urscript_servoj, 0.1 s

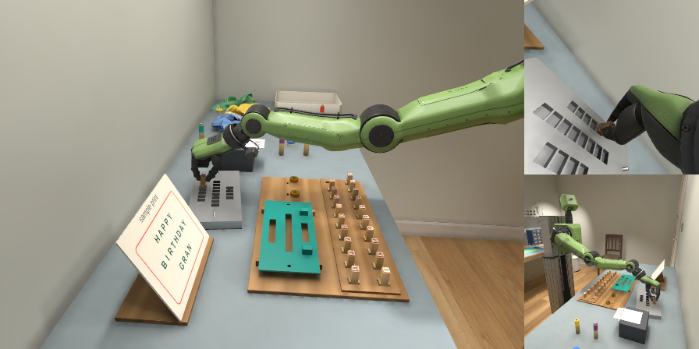R joints 62 8 33 -45 -17, 805 -281 52, 21 -27 -94, 98 13 18, 1, tips 16 35 124, 16 57 126, 6 45 64, -10 42 56. Torso joints 616. Base. Camera 603 604 482, 5 -90 -42, -100 -6 3
servoj([1.0796, 0.1456, 0.5706, -0.7802, -0.3003])
rq_move(252)
set_thumb([0.016, 0.035, 0.124])
set_index([0.016, 0.057, 0.126])
set_middle([0.006, 0.045, 0.064])
set_ring([-0.010, 0.042, 0.056])
set_torso([0.616])
set_base([0.000, 0.000, 0.0000])

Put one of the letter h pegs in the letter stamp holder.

servoj([1.0744, 0.1447, 0.5739, -0.7784, -0.2994])
rq_move(254)
set_thumb([0.017, 0.049, 0.119])
set_index([0.019, 0.044, 0.121])
set_middle([0.006, 0.044, 0.063])
set_ring([-0.010, 0.041, 0.056])
set_base([0.000, 0.000, -0.0001])
